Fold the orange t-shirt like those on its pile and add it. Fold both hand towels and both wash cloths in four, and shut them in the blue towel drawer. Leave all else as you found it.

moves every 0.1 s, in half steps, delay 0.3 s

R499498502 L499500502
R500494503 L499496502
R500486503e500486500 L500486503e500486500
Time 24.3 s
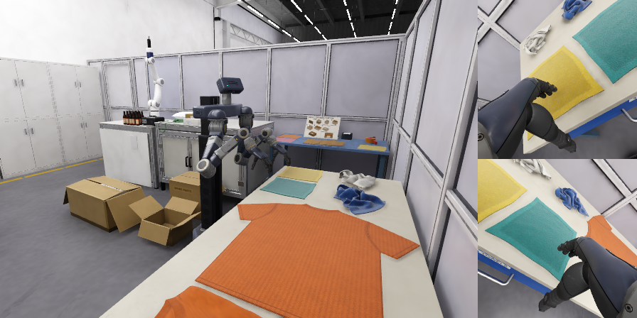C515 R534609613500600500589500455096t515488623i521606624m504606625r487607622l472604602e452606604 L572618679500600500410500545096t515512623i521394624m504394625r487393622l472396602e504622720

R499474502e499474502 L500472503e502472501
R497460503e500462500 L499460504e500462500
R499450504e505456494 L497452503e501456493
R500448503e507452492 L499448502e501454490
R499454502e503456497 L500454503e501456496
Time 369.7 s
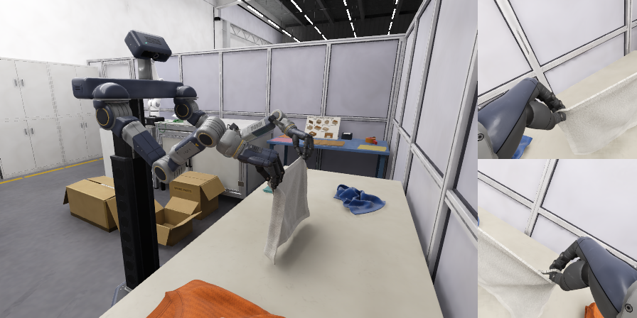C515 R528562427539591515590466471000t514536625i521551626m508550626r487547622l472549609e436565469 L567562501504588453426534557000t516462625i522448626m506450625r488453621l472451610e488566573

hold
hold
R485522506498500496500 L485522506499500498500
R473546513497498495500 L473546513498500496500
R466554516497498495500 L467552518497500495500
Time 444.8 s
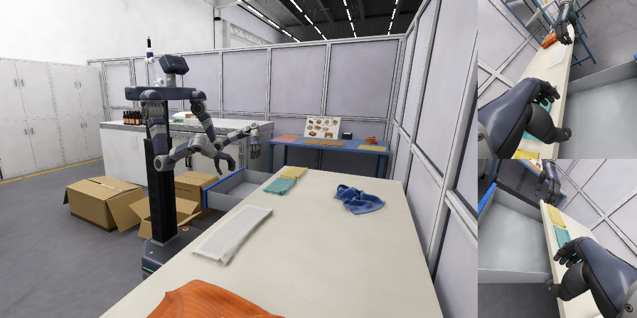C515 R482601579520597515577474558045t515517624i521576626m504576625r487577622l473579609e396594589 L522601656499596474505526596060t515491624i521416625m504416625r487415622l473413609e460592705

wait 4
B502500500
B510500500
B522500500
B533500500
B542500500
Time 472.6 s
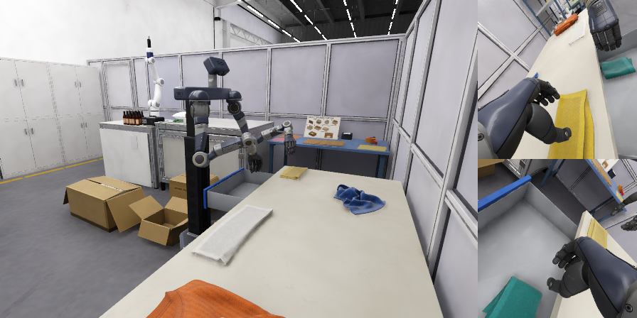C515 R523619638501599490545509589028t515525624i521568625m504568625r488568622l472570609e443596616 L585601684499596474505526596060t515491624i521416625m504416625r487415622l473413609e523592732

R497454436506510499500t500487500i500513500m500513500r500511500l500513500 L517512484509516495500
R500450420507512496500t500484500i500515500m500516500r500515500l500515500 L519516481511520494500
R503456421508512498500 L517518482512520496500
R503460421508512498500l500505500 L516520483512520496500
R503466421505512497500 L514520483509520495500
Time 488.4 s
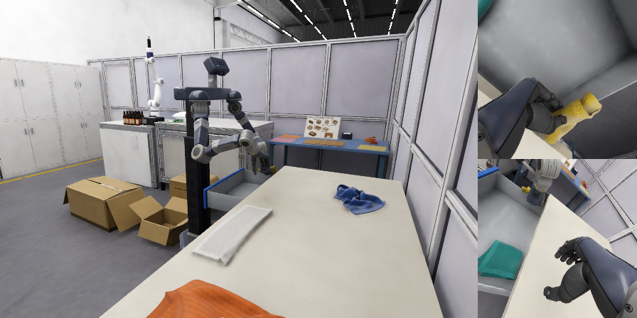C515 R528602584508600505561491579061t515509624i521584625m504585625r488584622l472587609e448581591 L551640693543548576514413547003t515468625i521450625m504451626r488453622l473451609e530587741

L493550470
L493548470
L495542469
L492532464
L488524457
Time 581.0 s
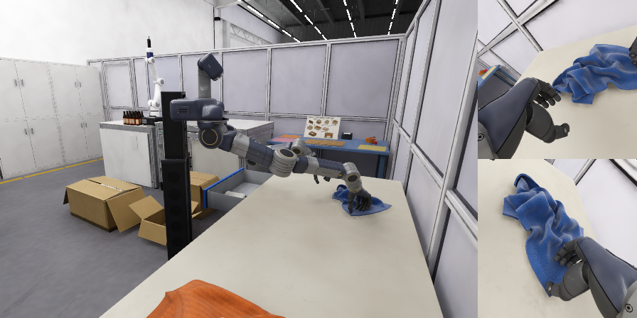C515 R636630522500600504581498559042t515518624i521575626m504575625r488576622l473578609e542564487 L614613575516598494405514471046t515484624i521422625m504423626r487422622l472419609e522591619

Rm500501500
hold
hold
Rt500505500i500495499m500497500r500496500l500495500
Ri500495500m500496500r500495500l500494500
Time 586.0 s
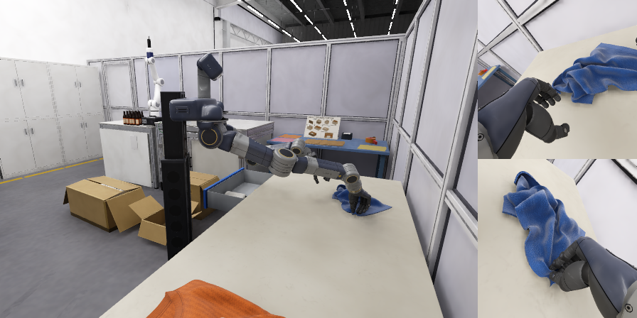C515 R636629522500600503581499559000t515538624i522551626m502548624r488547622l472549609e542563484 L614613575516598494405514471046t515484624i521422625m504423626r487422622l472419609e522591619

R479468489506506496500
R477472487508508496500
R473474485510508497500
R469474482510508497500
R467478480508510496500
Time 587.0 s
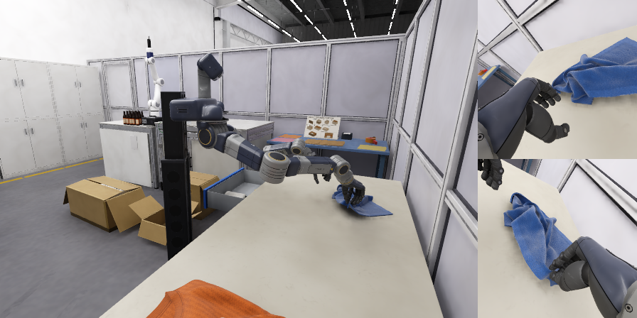C515 R624615514507599514587487548000t515539624i522551626m502548625r488547622l472549609e528560457 L614613575516598494405514471046t515484624i521422625m504423626r487422622l472419609e522591619

hold
L498498502
hold
hold
hold
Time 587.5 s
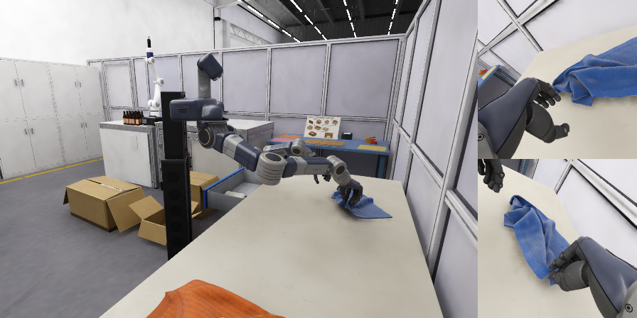C515 R622614513507598516587486547000t515539624i522551626m502548625r488547622l472549609e527561456 L614613575516598494405514471046t515484624i521422625m504423626r487422622l472419609e522591619

R481482489502504498500
R463466478506506496500
R453460474506508496500
R453462478506508496500e458484460
R453464478506506496500
R453464480506506496500
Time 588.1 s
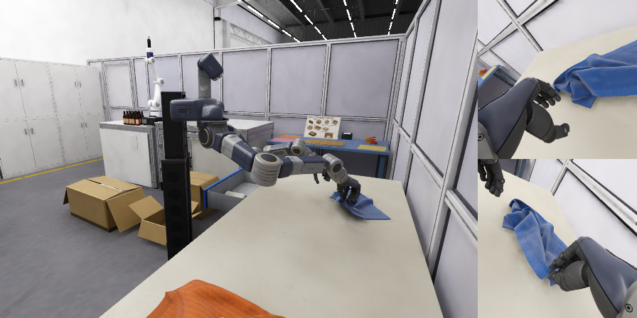C515 R616608509510598518589483543000t515539624i522551626m502548625r488547622l472549609e520559449 L614613575516598494405514471046t515484624i521422625m504423626r487422622l472419609e522591619

R453464480506506496500
R453464480506508498500
R453466482506508498500
R451468483504508496500e453492478
R451468483504508498500e451488477
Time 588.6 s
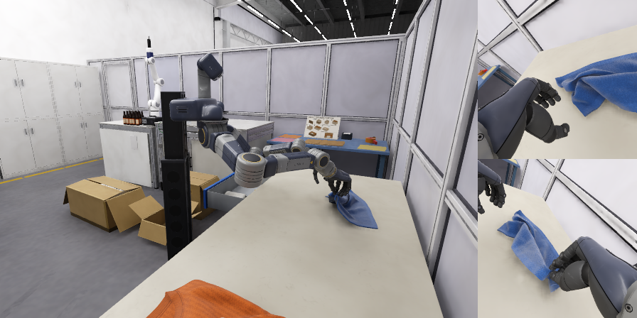C515 R604599503515596523591477535000t515539624i522551626m502548625r488547622l472549609e506557439 L614613575516598494405514471046t515484624i521422625m504423626r487422622l472419609e522591619

R449468483504508498500e449488479
R449468483504510498500e451490483
R449468485504510498500e449492485
R447470487504510498500e447492487
R447470487504510498500
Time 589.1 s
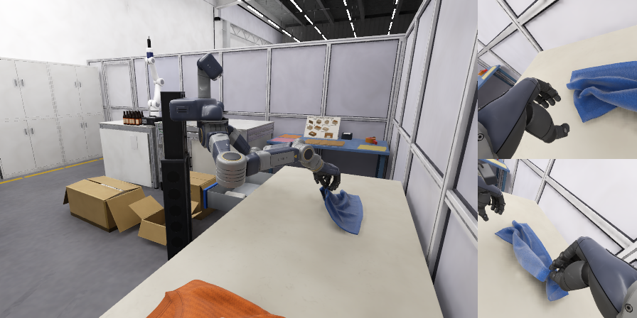C515 R591590498520595526593473526000t515539624i522551626m502548625r488547622l472549609e492554433 L614613575516598494405514471046t515484624i521422625m504423626r487422622l472419609e522591619

R447470487504508498500
R447472487504508498500
R444472489504510498500
R446474491504510498500
R466484496
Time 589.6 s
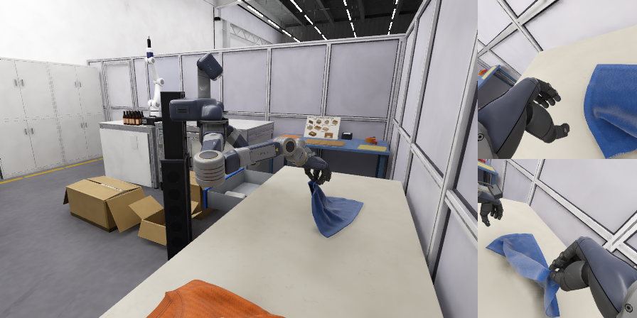C515 R577582493525593527594470516000t515539624i522551626m502548625r488547622l472549609e475553430 L614613575516598494405514471046t515484624i521422625m504423626r487422622l472419609e522591619

hold
hold
hold
hold
hold
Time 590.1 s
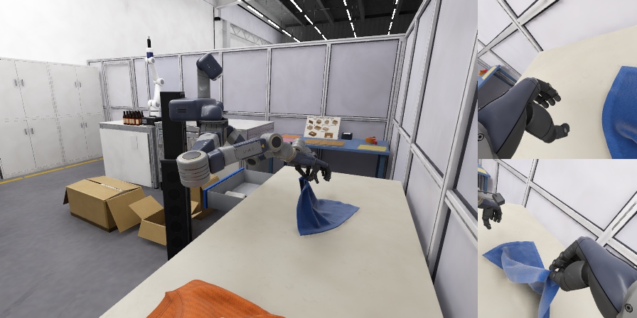C515 R570579492527592528594469512000t514539624i522551626m502548625r488547622l472549609e467554431 L614613575516598494405514471046t515484624i521422625m504423626r487422622l472419609e522591619

hold
hold
hold
hold
L496500500500502500500t500499500i500501500m500501500r500501500l500502500
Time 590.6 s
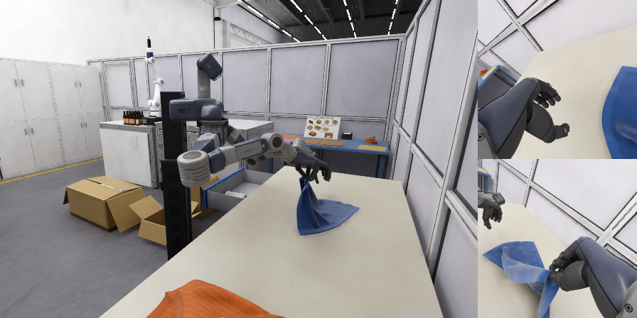C515 R570579492527592528594469512000t514539624i522551626m502548625r488547622l472549609e467554431 L614613575516598494405514471046t515484624i521422625m504423626r487422622l472419609e522591619

L483504485502514502500t500496500r500505500l500505500
L470508470502528504500t501485498i500508499m500504499
L462510464502534506500t500498500i500501500m500501500r500503500
L462512462504534506500t501486498i500508499m500505499
L464512462504534506500t499505501i500500501m500501500
L462512464502534506500m500501500e495502510
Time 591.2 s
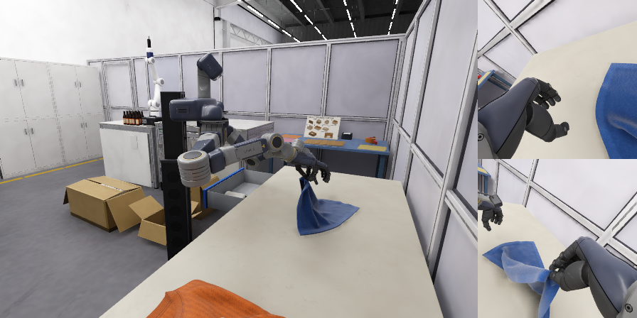C515 R570579492527592528594469512000t514539624i522551626m502548625r488547622l472549609e467554431 L610614571513599493402512484034t515475623i521427625m504425625r487426622l472424609e520593620

L462512464502534506500
L466510466502532506500
L479506479502520504500
hold
L498498502
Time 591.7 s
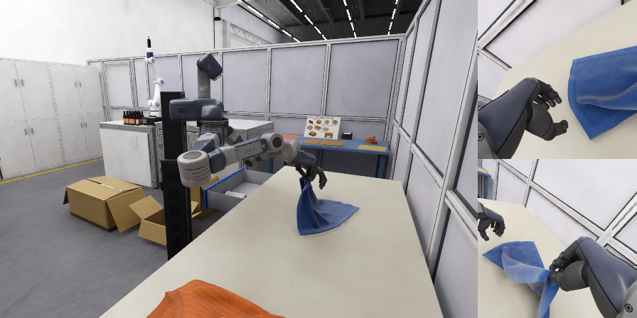C515 R570579492527592528594469512000t514539624i522551626m502548625r488547622l472549609e467554431 L599618560505600494402506517037t515479624i521427626m504427625r488426622l472424609e518594621

hold
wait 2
L493518488502510502500
L487538477504518506500
L489548481504518504500
L494548494502512502500
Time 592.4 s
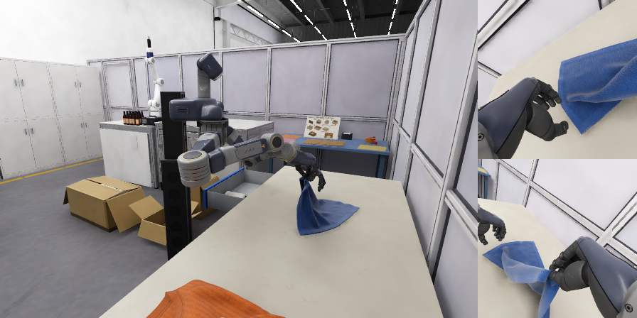C515 R570579492527592528594469512000t514539624i522551626m502548625r488547622l472549609e467554431 L598619558504600494403505523037t514479624i521427626m504427625r487426622l472424609e518594621

L496534500
L498518502
L500510502500500500500
L498510502
Lt501500500
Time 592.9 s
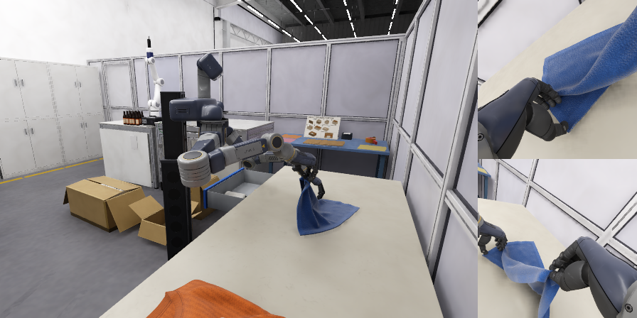C515 R570579492527592528594469512000t514539624i522551626m502548625r488547622l472549609e467554431 L596630554500600496406501534037t514479624i521427626m504427625r488426622l472424609e517596620

hold
Li501499500m500499501
hold
Lt501497501i500505500m500503501r500505500l500505500
Lt500496501i500506500m500504501l500506500
Lt500495500i500506500m500505500r500505500l500506500
Lt500494500i500506500m500505500r500505500l500506500
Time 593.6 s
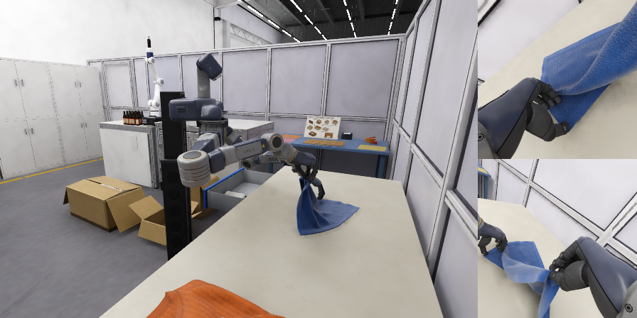C515 R570579492527592528594469512000t514539624i522551626m502548625r488547622l472549609e468554431 L596631554500600496406501534037t515480624i521428626m504427625r488426622l472424609e517596620

Lt500493500i500506500m500505500r500505500l500505500
Li500507500m500505500r500505500l500505500
Lt500493499i500507499m500505500r500506500l500505500
Lt501493499i500507499m500505500r500506500l500505500
Li500506499m500504500r500506500l500505500
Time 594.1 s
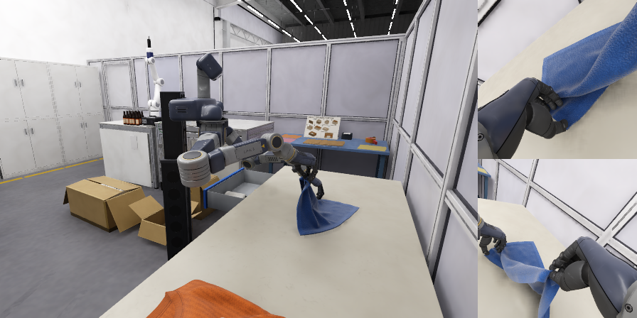C515 R570579492527592528594469512000t514539624i522551626m502548625r488547622l472549609e468554431 L596630554500600496406501534023t514474625i521437626m504435625r488435622l472434609e517596620

Lt500495500i500505500m500504500r500506500l500505500
Lt500496500i500504500m500504501r500506500l500505500
Lt500495500i500505500m500504501r500506500l500505500
Lt500494500i500506500m500504501r500506500l500505500
Lt500495500i500507499m500505500r500506499l501505500
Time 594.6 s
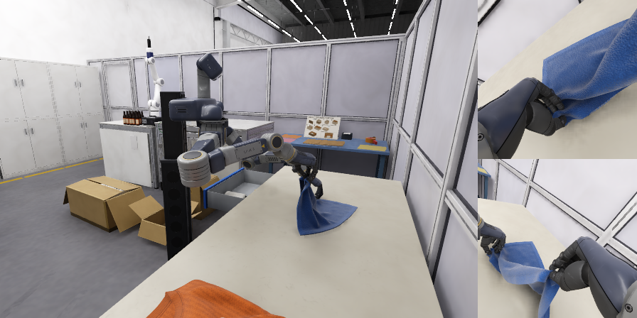C515 R570579492527592528594469512000t514539624i522551626m502548625r488547622l472549609e468554431 L596631554500600496406501534009t515468625i521445626m504442625r487444622l472442609e517596620

Lt500498499i500507498m500506500r500505499l501505500
Lm500506499
Lt501487496i499507497m500503498
Lt502471491i498513495m501505497
Lt504459482i497520491m501508495
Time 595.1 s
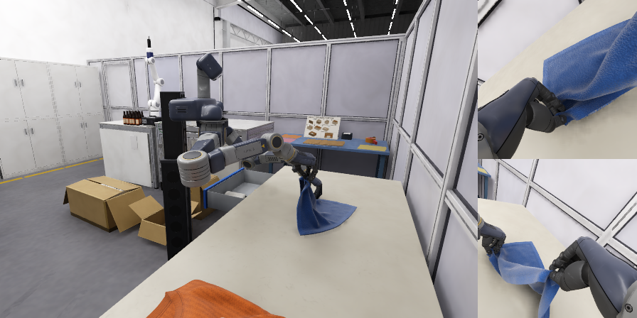C515 R570579492527592528594469512000t514539624i522551626m502548625r488547622l472549609e468554431 L596630554500600496406502534005t515468625i522449626m504448626r487452621l473450609e517596620

Lt505458479i496523489m501510495
Lt505458478
Lm500511494
hold
hold
Li497524489
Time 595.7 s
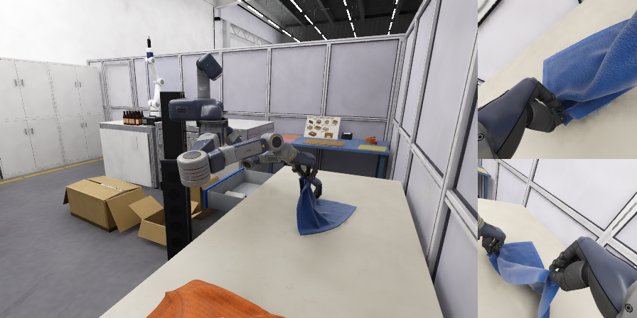C515 R570579492527592528594469512000t514539624i522551626m502548625r488547622l472549609e468554431 L596630554500600496406501534002t516465625i522449626m504448625r487453621l473451609e517596620

hold
Lm503510495
hold
hold
hold
hold
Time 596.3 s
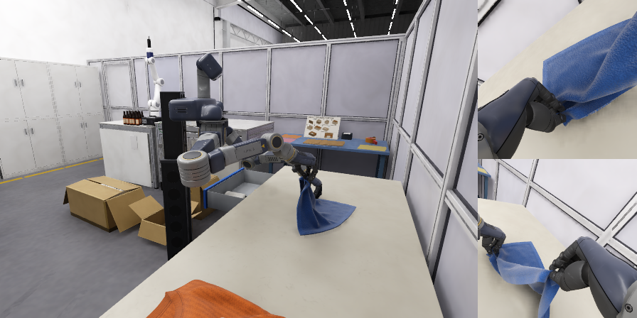C515 R570579492527592528594469512000t514539624i522551626m502548625r488547622l472549609e468554431 L596630554500600496406501534001t515465625i521449626m503448625r487453621l473451609e517596620

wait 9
L496488506
L493468510
L491456512498498498500
L489452513494498496500
L487454515492496494500
L489456519490496491500e489504519
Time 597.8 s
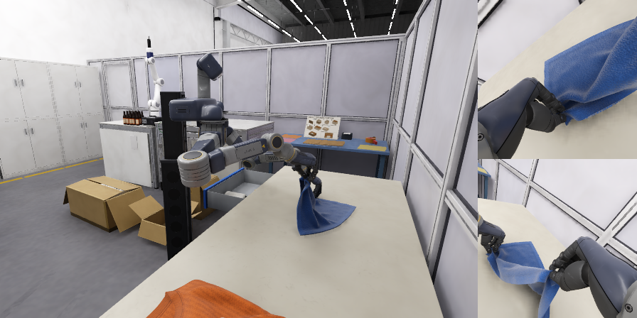C515 R570579492526592528594469512000t514539624i522551626m502548625r488547622l472549609e468554431 L596626556500600496406501534001t515465625i521449626m504448625r487453621l473451609e517596621

L489458521488496491500
L487458523488494491500
L485458525488494491500
L484460529488496491500
L482462531488496491500
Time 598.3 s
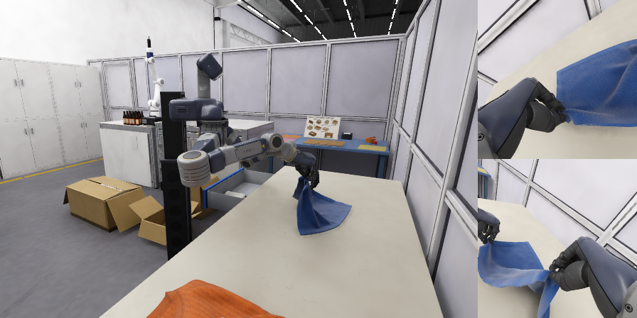C515 R570579492527592528594469512000t514539624i522551626m502548625r488547622l472549609e467554431 L593614560507599488405511530001t515465625i521449626m504448625r487453621l473451609e513598625

L482466531490494493500
L489478519494496496500
L496492508m501511494
R498498500
hold
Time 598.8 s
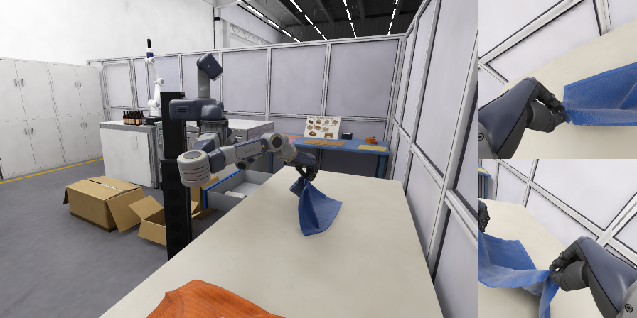C515 R570579492527592528594469512000t514539624i522551626m502548625r488547622l472549609e467554431 L590604567516596479405521523001t515465625i521448626m504448625r487453621l473451609e506602628

hold
hold
hold
hold
hold
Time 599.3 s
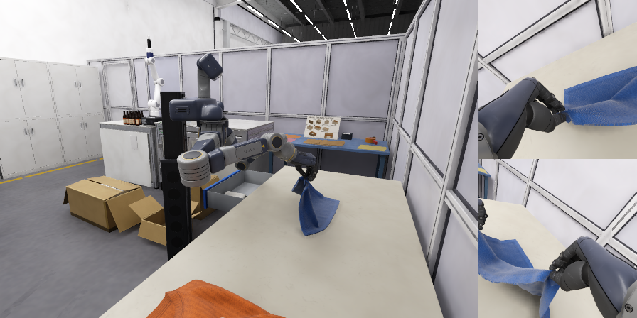C515 R570579492527592528594469512000t514539624i522551626m502548625r488547622l472549609e467553431 L590604567516596478405521523001t515465625i521448626m504448625r487453621l473451609e506602628

hold
hold
hold
hold
hold
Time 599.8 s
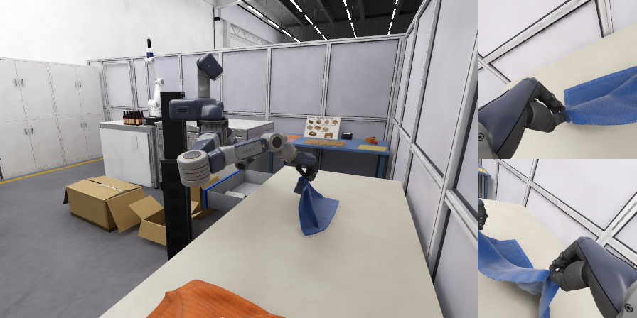C515 R570579492527592528594469512000t514539624i522551626m502548625r488547622l472549609e467553431 L590604567516596478405521523001t515465625i521448626m504448625r487453621l473451609e506602628

hold
hold
hold
hold
hold
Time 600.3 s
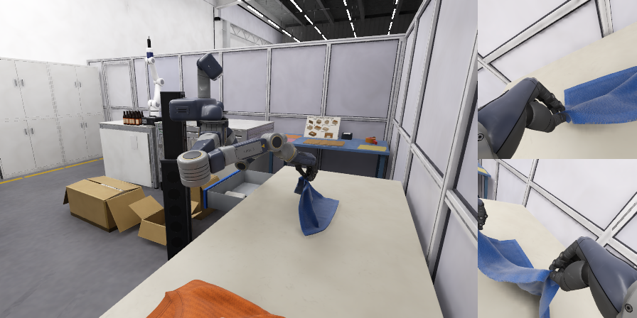C515 R570579492527592528594469512000t514539624i522551626m502548625r488547622l472549609e467553431 L590604567516596478405521523001t515465625i521448626m504448625r487453621l473451609e506602628

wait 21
R509496511e516492495 L501480520498500498500
R521494517500498498500 L506460538
R527494521498496498500 L507454548496498496500
R529494522500496498500 L507458548
R529494524500496498500 L507458548498500496500
R531494524500496498500 L505458548496500496500
R533492526 L505462550496498498500e505486526
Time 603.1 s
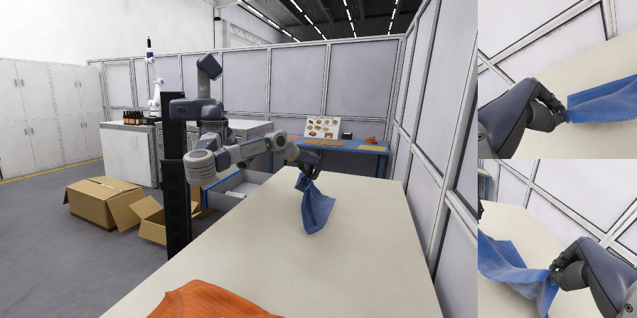C515 R575578495527592528594469514000t514539624i522551626m502548625r488547622l472549609e475552430 L591597575518596477405523522001t515465625i521448626m504448625r487453621l473451609e507600632

R533492526500496500500 L507464550498498498500
R535492528500496498500e552490509 L509466553498498496500
R535492528500496498500e552490511 L507466552496498496500
R536492530500496498500e550494511 L507468554494498496500
R538492530502494498500e551496515 L507470554494498496500
